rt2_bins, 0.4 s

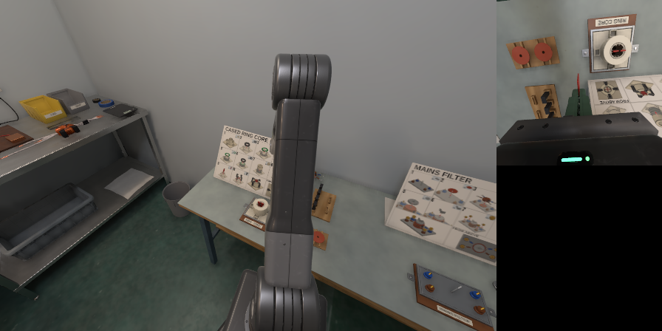R 539 49 151, 0 -1 -100, 17 99 -1, 2. Base. Camera -87 28 790, 73 24 -64, 32 -95 0

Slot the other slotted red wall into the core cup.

0 107 191 129 128 128 128 255 128 128 128
